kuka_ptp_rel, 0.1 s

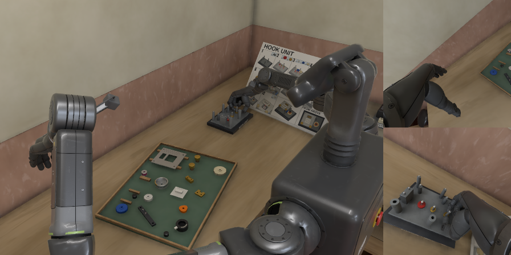R joints 74 60 -78 43 114 -49 -25, 585 -548 22, 2 22 -97, 100 -1 2, 3, tips 17 33 107, 18 58 108, 7 44 68, -10 42 60, -21 41 54. L joints 88 57 -42 101 71 -105 33, 480 332 326, 0 0 -100, -100 0 0, 96, tips 15 12 123, 21 -106 124, 4 -106 125, -13 -107 122, -28 -104 102. Torso joints 289. Base. Camera -129 634 845, 53 -65 -55, -78 -63 -1

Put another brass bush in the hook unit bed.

R: PTP_REL {A1 -0.04, A2 -0.02, A3 0.04, A4 -0.09, A5 0.05, A6 -0.02, A7 -0.10}
R: GRIP(5.5)
R: SET_index({index_x 0.0, index_y 1.0, index_z 0.1})
